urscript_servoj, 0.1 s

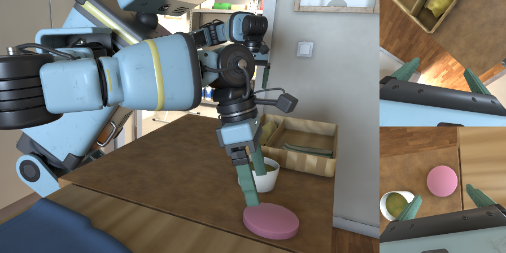R joints 129 81 -88 117 80 -81 44, 494 -428 875, 33 -4 -94, -13 -99 0, 110. L joints 145 52 -95 114 107 -96 -12, 462 236 943, -1 0 -100, -96 -27 1, 110. Torso joints 297. Base. Camera 462 -955 1129, -17 94 -29, 98 19 5
servoj([2.2440, 1.4181, -1.5330, 2.0466, 1.4023, -1.4192, 0.7639]) # right
rq_move(0) # right
servoj([2.5333, 0.8995, -1.6522, 1.9850, 1.8719, -1.6699, -0.2042]) # left
rq_move(0) # left
set_torso([0.297])
set_base([0.000, 0.000, 0.0000])

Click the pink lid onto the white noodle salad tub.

servoj([2.1754, 1.3720, -1.5590, 1.9718, 1.3513, -1.3335, 0.7499]) # right
servoj([2.5342, 0.9008, -1.6515, 1.9876, 1.8723, -1.6698, -0.2029]) # left
